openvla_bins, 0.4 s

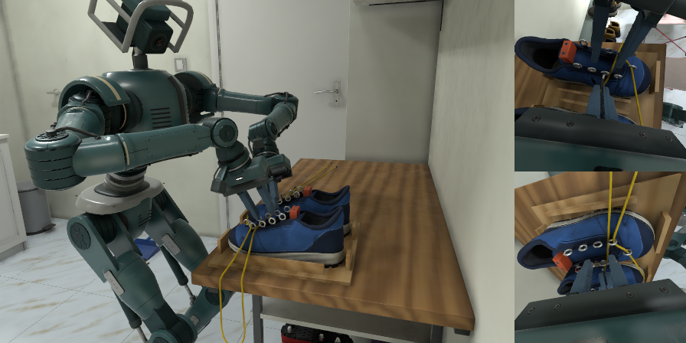R 13 87 892, 43 80 42, -88 29 37, 30. L 37 85 949, 11 90 -43, -89 28 37, 4. Base. Camera 435, -3 -96 -27

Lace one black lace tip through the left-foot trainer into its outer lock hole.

128 132 131 130 128 128 23 127 135 127 128 128 128 0 128 128 128
